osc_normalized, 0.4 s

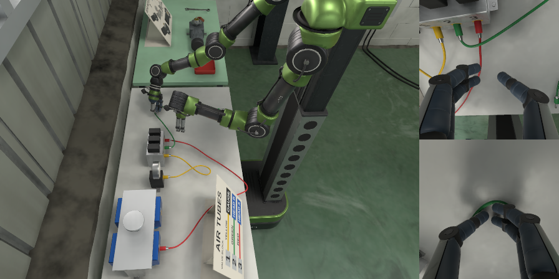R 634 -202 869, 0 3 -100, -41 -91 -3, 4, tips 0 -9 145, 12 13 148, -12 10 147. L 484 35 999, 4 5 -100, -21 -98 -6, 27, tips 0 22 145, 12 -22 146, -12 -22 147. Base. Camera 446 934 2057, -7 -61 -79, -100 6 4

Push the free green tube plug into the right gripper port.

[0.007, 0.011, -0.003, 0.009, 0.003, -0.001, 0.91, 0.000, 0.000, 0.007, 0.000, -0.012, -0.003, 0.000, 0.000, 0.000, -0.397, -0.484, -0.137, 0.009, 0.037, 0.154, 0.57, 0.000, 0.000, 0.000, 0.000, 0.000, 0.000, 0.000, 0.000, 0.000, 0.000, 0.000, 0.000]
